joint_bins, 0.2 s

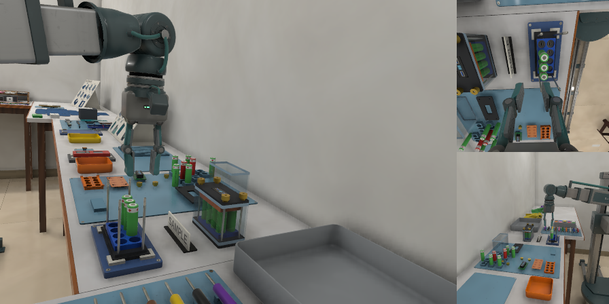R joints 70 99 57 57 0 -99 -69, 248 -532 937, 0 0 -100, 1 100 0, 32. Torso joints 586. Base. Camera -307 -379 1086, 84 -50 -19, -50 -86 9

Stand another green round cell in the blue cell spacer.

118 125 142 142 128 131 138 86 128 128 128 128
